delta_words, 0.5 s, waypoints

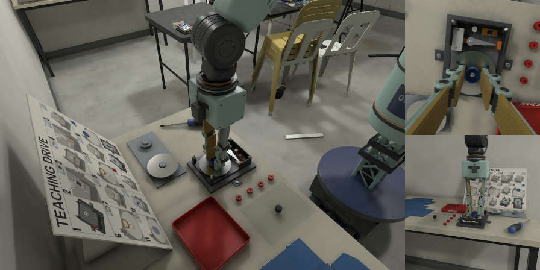R 24 522 466, 0 100 0, 55 0 -84, 31. Base. Camera 1360, -2 68 73, 100 3 0

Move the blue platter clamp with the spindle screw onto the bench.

R left 1 up 23 away 1 close 9 B500500500
